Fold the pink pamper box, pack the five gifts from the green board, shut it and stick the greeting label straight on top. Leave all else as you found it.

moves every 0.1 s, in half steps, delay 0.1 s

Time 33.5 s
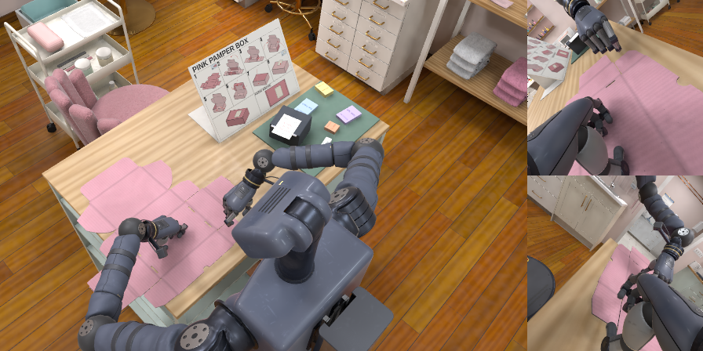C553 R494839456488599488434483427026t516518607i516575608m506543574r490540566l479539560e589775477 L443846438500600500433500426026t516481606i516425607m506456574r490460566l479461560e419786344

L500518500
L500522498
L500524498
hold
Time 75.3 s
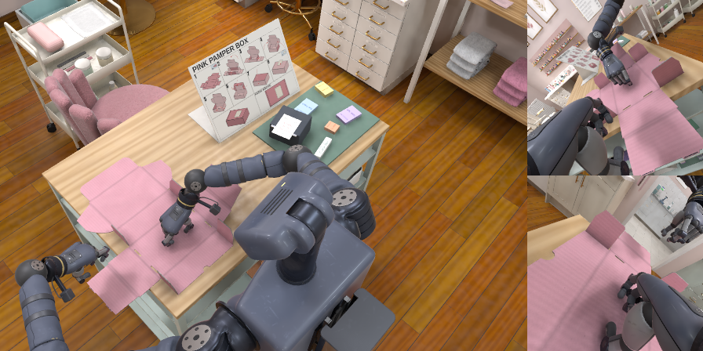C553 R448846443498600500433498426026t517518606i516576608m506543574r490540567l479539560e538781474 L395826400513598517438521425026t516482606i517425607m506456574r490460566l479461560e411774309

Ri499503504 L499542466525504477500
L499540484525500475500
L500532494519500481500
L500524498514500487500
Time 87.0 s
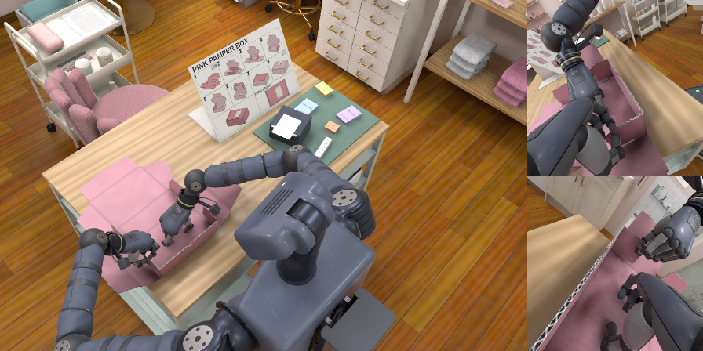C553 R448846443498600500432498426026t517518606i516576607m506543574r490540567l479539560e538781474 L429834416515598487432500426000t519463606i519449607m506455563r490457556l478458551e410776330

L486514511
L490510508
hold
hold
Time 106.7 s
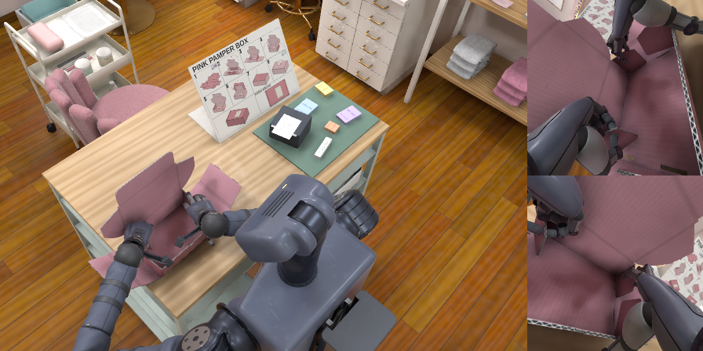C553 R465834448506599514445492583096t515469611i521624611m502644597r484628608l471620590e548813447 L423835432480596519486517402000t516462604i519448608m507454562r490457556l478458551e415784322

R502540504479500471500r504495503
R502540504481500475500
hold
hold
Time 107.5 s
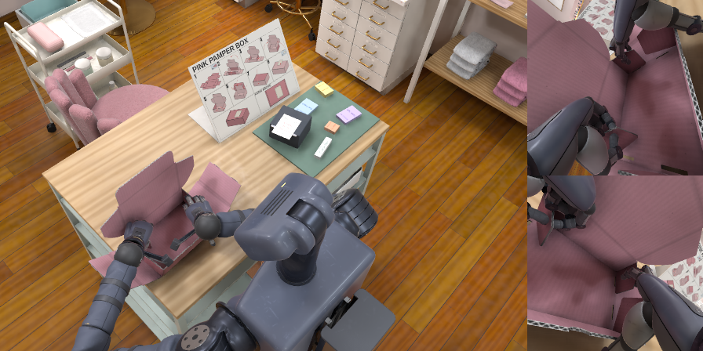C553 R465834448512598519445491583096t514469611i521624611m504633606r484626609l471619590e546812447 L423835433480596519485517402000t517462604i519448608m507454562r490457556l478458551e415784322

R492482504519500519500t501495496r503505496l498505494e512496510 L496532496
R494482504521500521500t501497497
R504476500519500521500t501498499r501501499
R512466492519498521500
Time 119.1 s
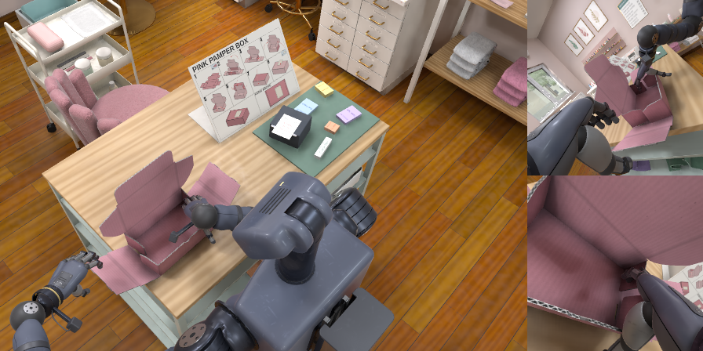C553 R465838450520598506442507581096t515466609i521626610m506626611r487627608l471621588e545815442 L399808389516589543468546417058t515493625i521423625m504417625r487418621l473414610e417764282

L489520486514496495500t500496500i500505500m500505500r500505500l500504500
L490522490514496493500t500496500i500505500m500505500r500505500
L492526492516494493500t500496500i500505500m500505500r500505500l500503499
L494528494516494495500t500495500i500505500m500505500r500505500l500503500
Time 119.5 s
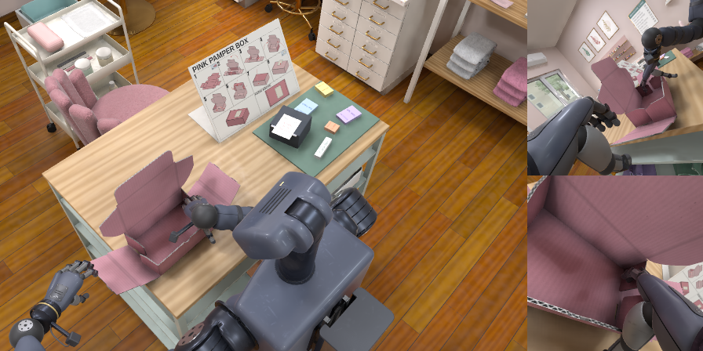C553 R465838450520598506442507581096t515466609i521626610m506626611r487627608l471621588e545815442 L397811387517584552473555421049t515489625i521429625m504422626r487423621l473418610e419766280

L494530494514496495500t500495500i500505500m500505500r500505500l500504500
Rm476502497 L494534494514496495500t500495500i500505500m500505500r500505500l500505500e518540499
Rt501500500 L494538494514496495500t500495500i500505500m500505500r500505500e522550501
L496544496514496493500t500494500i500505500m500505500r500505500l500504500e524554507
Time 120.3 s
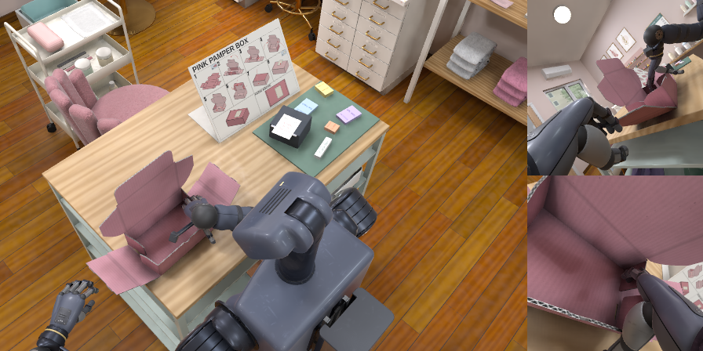C553 R465838450520598506442507581096t515466608i521626610m506627612r487628608l471621588e545815442 L396828385519571568481571432024t516477625i521441625m504435626r487436621l472429609e428785281

L502548506t500494500i500505500m500506500r500505500l500505500e519542523
L515532523500512500500t500494500i500506500m500506500r500505500l500505500e509540540
Rr517492502 L528516543500526500500t500494500m500506500r500505500l500505500e494532556
L534508555498530500500t500494500m500506500r500505500l500505500e484520561
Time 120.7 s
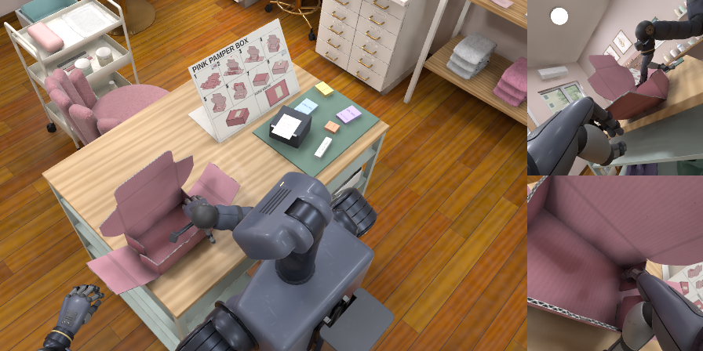C553 R465838450520598506442507581096t515466608i521626610m506627612r487628608l471621588e545815442 L399836388523570567477571434010t515469625i521447626m504442626r487442622l472435609e432794288

L538508557498528500500t500494500m500506500r500505500l500505500e484514561
L542506556500526500500t500494500r500505500l500505500e486510561
L542504556500526500500t500494500l500505500
L538502555502526498500t500494500l500506500
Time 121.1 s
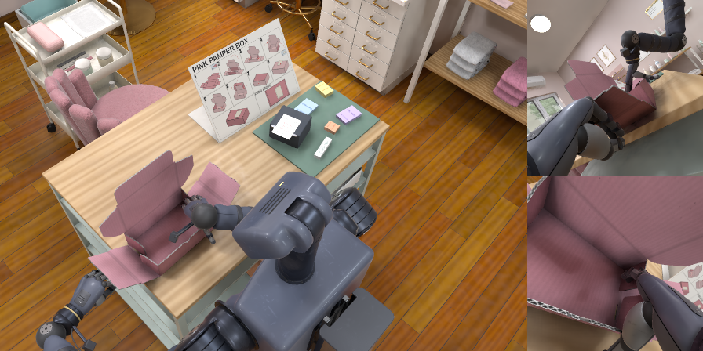C553 R465838450520598506442507581096t515466608i521626610m506627612r487627608l471621588e545815442 L409838401538570560461571441000t515462625i521449626m504449626r487449622l472442609e428798305

Rt500501501 L534500547504522496500t501488496i499506498m500503498
L519500527504512496500t502479491i499512495m500506497
Rm476502496r517493501 L504500510t502480491
Lt502485494i499510496m500503499
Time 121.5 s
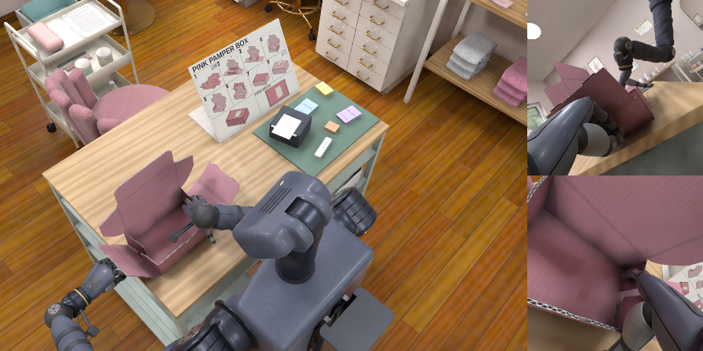C553 R465838450520598506442507581096t515466609i521626610m506626612r487627608l471621588e545815442 L414837408546568557457573447000t514456623i522449626m504451625r487449622l472447609e427800314

Lt501493497i499506498m501501500
Lt500501499i499502499m500499500
Rr517494502 L500498504502502500500t500503500i500500499m500498501r500498500l500499500
L505490514506506496500t500511501i500488502m500490501r500490501l498491501
L507482520510506492500t500522501i501478501m499479501r500482501l499482501
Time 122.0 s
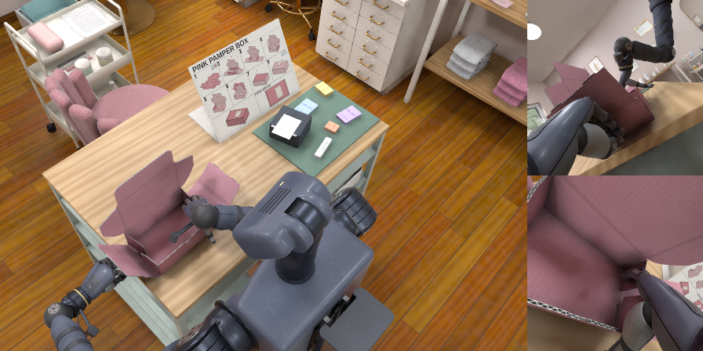C553 R465838450520598506442507581096t515466609i521626610m506627611r488627608l471621588e545815442 L414837408547568557457574448000t514459624i522449626m504451625r487449622l472446609e427800314

L509478520514504487500t500526500i499476500m500477500r500474500l500478501
Rt501501501 L511478516515502485500i499482499m500482500l502481499
Rt501502501 L513478516517500485500i499490499m501484499
L513478516515500485500t501502500m501483499r500496499l501494499
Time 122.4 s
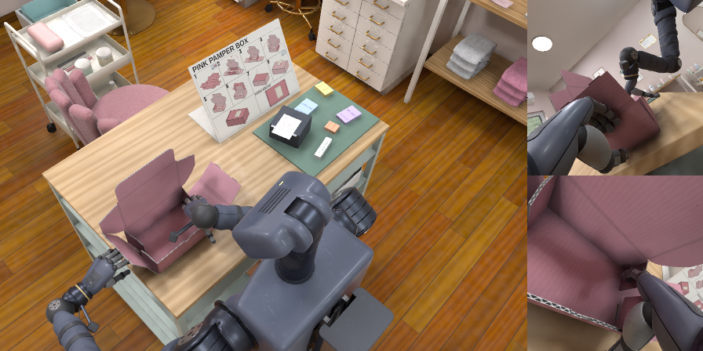C553 R465838450520598506442507581096t514466609i521626610m506627611r488628607l471621588e545815442 L416832411554557562462582457041t514484624i521424626m504431625r487424622l471424610e428802319

Rt502502501 L513476516516502487500m501483499r500498500
Rm476500498 L513476516514502489500m501485500
Rm476497499 L513480516510500492500m501489500
Ri500499500m494492503r502499501l501497503 L515482515506500496500m501496501e514514507
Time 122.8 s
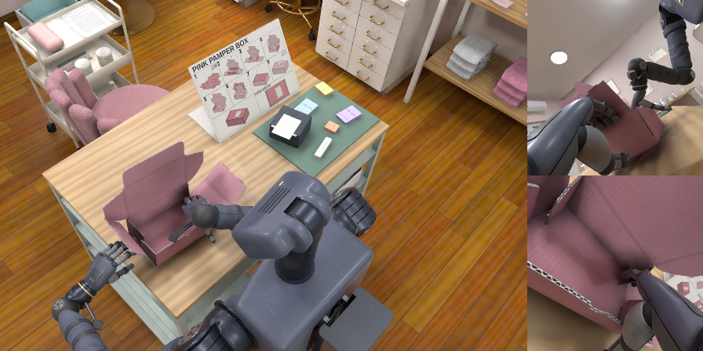C553 R465838450521598506442507581096t515467609i521626610m501637606r492621611l471621588e545815442 L419827415559544567471590467053t515486624i521420626m504416624r487420622l472418609e431804323

Rt498505503i500497502m510489506r494507498 L517486515m499506501e512512504
Rt498509506i500495503m512486507r492508497 L517490517498500502500m499509501
Rt498510506i500495503r494506497 L517498517492500506500m499508501
Rt501507504m500495502r499500500 L517502517488500510500
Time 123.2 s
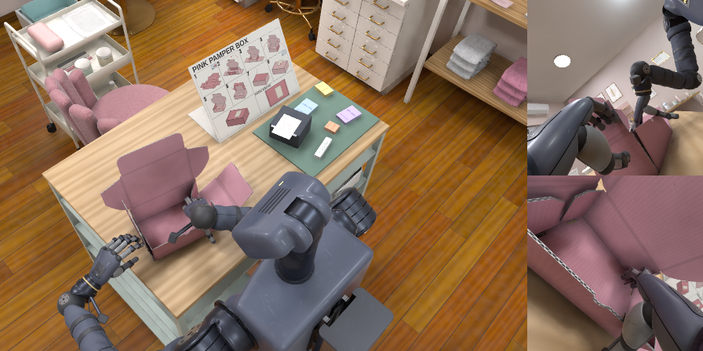C553 R465839450523597506442508581096t514473613i521622613m505627610r488623611l472617593e544815442 L423824419559543568471590468051t515486624i521421626m504418625r487419622l472418609e433806323

Rt501493496i500505498m498501501r500503497l499504496 L513506518483500517500
Ri500506497m498502500 L511508514479500519500
Rl499504495 L510508510479500517500
Rl499503497 L508510508481498517500
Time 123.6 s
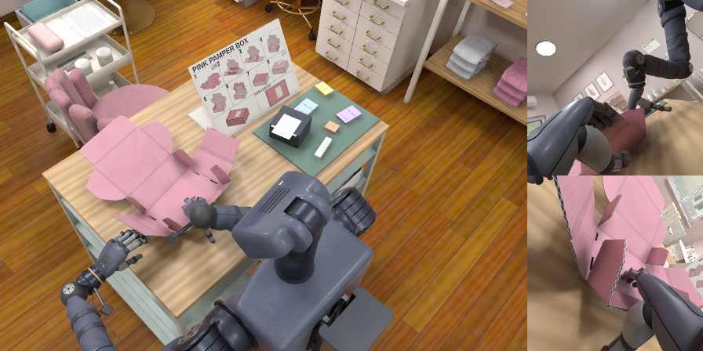C553 R465839450523597506442509581096t515470612i521625612m504626612r487626609l471619590e544815442 L425825422554557562462582457050t515486624i521420626m504421625r487419622l472418609e431805321

L506510508483498517500
L506506508485500515500
L502502504
hold
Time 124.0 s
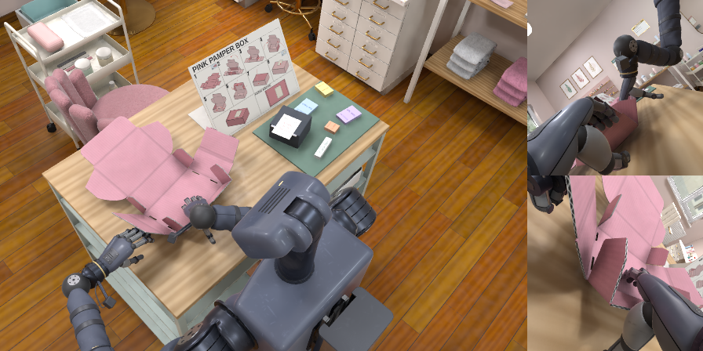C553 R465839450523597506442509581096t515467610i521626610m504627611r487627608l470622587e544815442 L426828423546571553453570446050t515486624i521420626m504421625r487419622l472418609e428802319

hold
hold
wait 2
L504498500
hold
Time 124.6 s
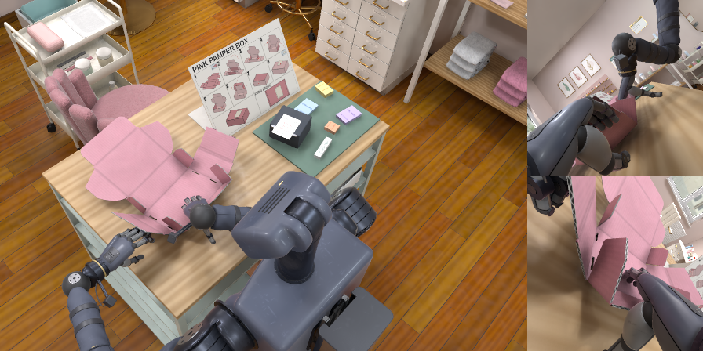C553 R465839450523597506442509581096t515467610i521626610m504627611r487627608l470622587e544815442 L426828423546572553453570446050t515486624i521420626m504421625r487419622l472418609e428802319

hold
L502504500494498508500t500498500i500503500m500503500r500503500l500501500e492490490
L504508502491496516500t500495500i500505500m500505500r500505500l500504500
L504508504489494518500i500505500m500505500r500505500
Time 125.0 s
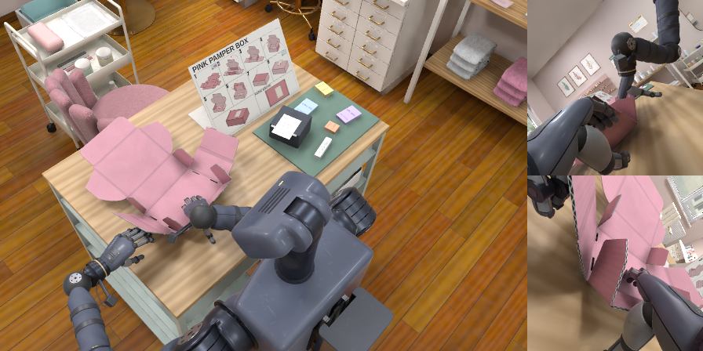C553 R465839450523597506442509581096t515467610i521626610m504627611r487627608l470622587e544815442 L427828423544574552452568445050t515485624i521421626m504421625r487420622l472418609e427801318

L504508504489494520500t500496500i500506500m500505500r500505500l500504500
L502510502489492524500t500496500i500506500m500505500r500506500l500504500
L502512502489490530500i500506500m500505500r500506500l500504500
L502514502491490532500t500496500i500506500m500505500r500506500l500504500
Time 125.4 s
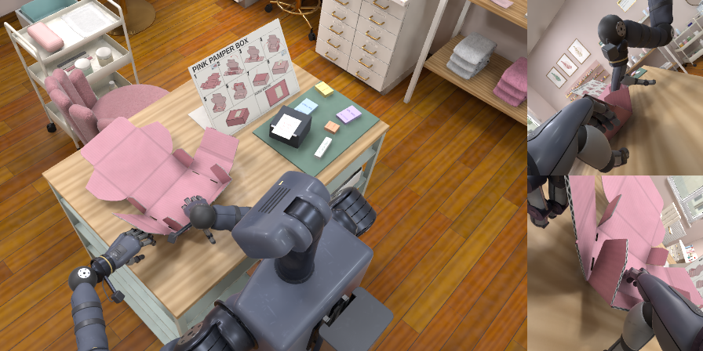C553 R465839450523597506442509581096t515467610i521626610m504627611r487627608l470622587e544815442 L427831424528584546445554437037t515480624i521428626m504428625r487427622l472423609e425798315

L502512500493492530500t500496500i500506500m500505500r500506500l500504500
L500512500497492530500t500496500i500506500m500505500r500506500l500504500
L500512500499492530500t499496500i500506500m500505500r500506500l500505500
L500510498499492530500t499496500i500507500m500506500r500506500l500505500e489484486
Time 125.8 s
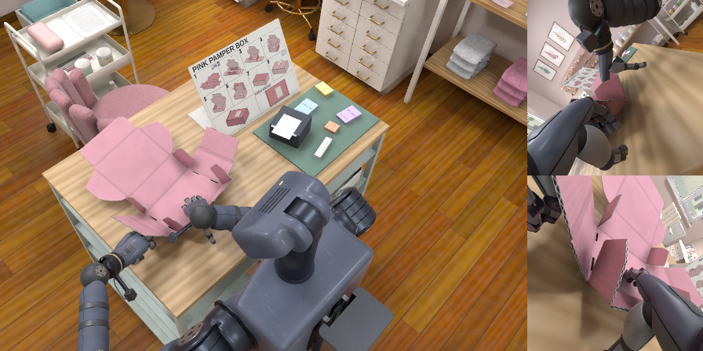C553 R465839450523597506442509581096t515467610i521626610m504627611r487627608l470622587e544815442 L426834424504590543438536430026t516476624i521436626m504434626r487435622l472428609e423795311

L500508500499494528500t500496500i500507500m500506500r500506500l500506500
L498506500493496522500t500496500i500507500m500506500r500506500l501506500
L500506502485500517500t500495500i500507500m500506500r500506500l501506500
L500506504483500515500t500495500i500506499m500506500r500506500l500506500
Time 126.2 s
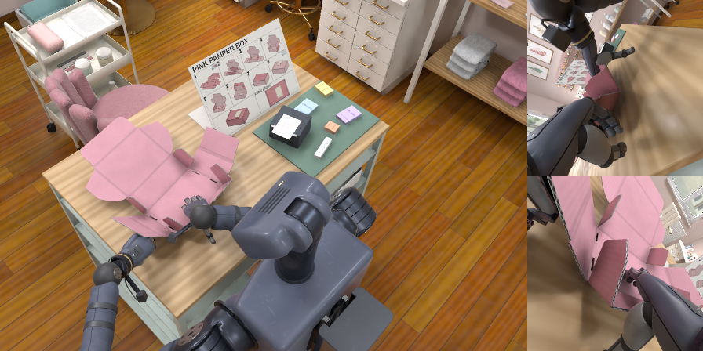C553 R465839450523597506442509581096t515467610i521626610m504627611r487627608l470622587e544815442 L425836423483590540436521426013t515471624i521444626m504442626r487442622l472435610e421792310

L500508504482500513500t500495500m500506500r500505500l500506500
L500508502482500513500t500495500l500506500
L498506502483500515500t500495500l500506500
L498506502483500515500t500495500
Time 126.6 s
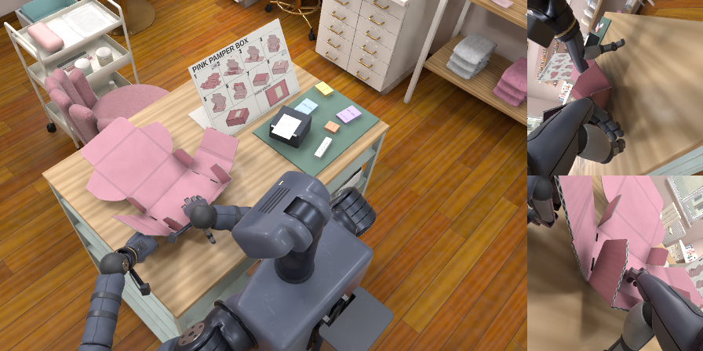C553 R465839450523597506442509581096t515467610i521626610m504627611r487627608l470622587e544815442 L425838424474592528434504425001t515465624i521450625m504449626r487449622l472443610e419791315

L500506502482500513500t500495500
L500504502488500508500t500494500
Lt500496498i500502499m500501499
Lt501491496i499505498m500503498
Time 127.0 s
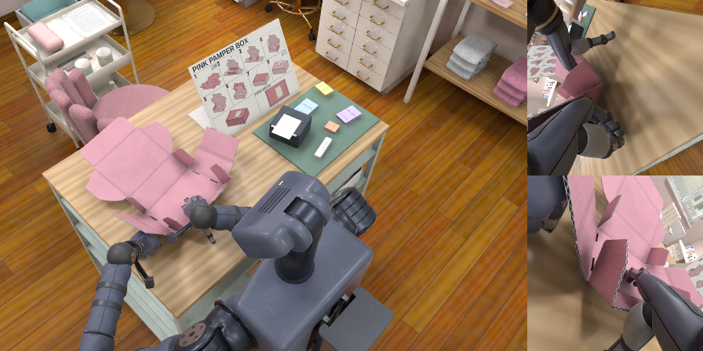C553 R465839450523597506442509581096t515467610i521626610m504627611r487627608l470622587e544815442 L424839424465592517435490425000t515460625i521449625m504449626r487449622l472447610e419791320

Lt501492497m500502499
Lt501497499i500503499m500501500
Lt501500500i500499500m500497500r500497500l500497500
Lt500506500i500493500m500491500r500492500l500494500
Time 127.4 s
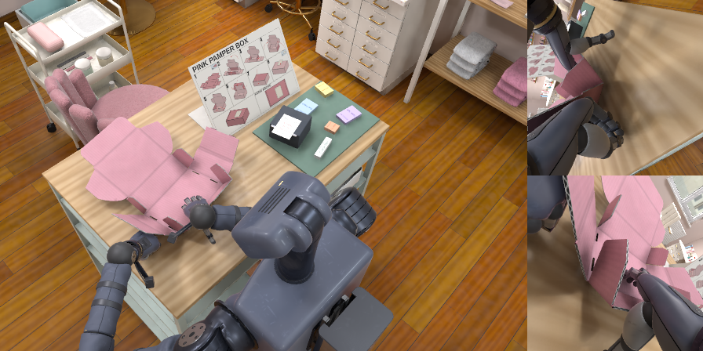C553 R465839450523597506442509581096t515467610i521626610m504627611r487627608l470622587e544815442 L424839424465592517435489425000t515459624i521449625m504450625r487449622l472447610e419791320

R498500502 Lt500509500i500487501m500488500r501492499l500490500
R496498502498500498500 Lt500509501i500490500m500490501r500491500l500493500
R496496502498500496500 Li500495500r500494500l500493500
R496498504498500496500 Ll500497500
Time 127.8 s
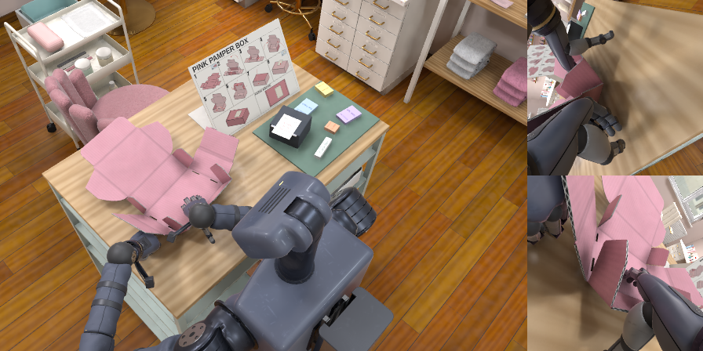C553 R465838451525597505443510581096t515467610i521626610m504627611r487627608l470622587e542814442 L424839424465592517435490425015t515468625i521438625m504438625r488438622l472437610e419791320

Lt500501500
hold
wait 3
Ll501500499
R504498498
